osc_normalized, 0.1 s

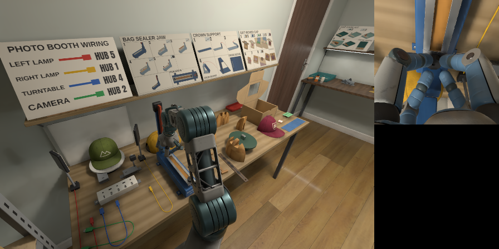R 501 -377 123, 24 -9 -97, 79 59 14, 23, tips 0 -22 157, 20 0 156, 0 20 157, -20 0 157. Base. Head -52 33. Camera -5 93 750, 51 -66 -55, -79 -61 0

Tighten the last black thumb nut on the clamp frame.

[-0.004, 0.004, 0.001, -0.091, 0.014, 0.315, 0.69, 0.000, 0.000, 0.000, 0.000, 0.000, 0.000, 0.000, 0.000, 0.000, 0.000, 0.000, 0.000, 0.000, 0.000, 0.000, 0.000, 0.000]
